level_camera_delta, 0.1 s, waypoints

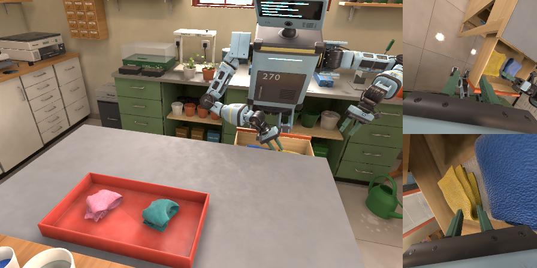R 437 747 1133, 60 76 -25, -70 65 28, 32. L 738 592 1073, -37 93 -5, -93 -36 5, 46. Base. Camera 1476, 1 50 86, 100 -2 0

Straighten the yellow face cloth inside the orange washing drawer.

R507507504500499500500 L500500500501499500500 B500499500
